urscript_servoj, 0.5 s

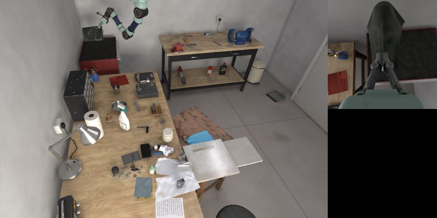R joints 92 32 110 28 -105 155, 86 -556 456, 43 -53 -73, -77 -63 0, 2. Torso joints 591. Base. Camera 1745 1287 1334, -64 -37 -68, -51 86 1
servoj([1.6034, 0.5529, 1.9238, 0.4800, -1.8317, 2.7062])
rq_move(250)
set_torso([0.591])
set_base([0.000, 0.000, 0.0000])

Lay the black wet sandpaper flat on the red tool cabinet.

servoj([1.6019, 0.5522, 1.9258, 0.4770, -1.8319, 2.7074])
rq_move(241)
set_base([-0.063, -0.088, -0.0795])
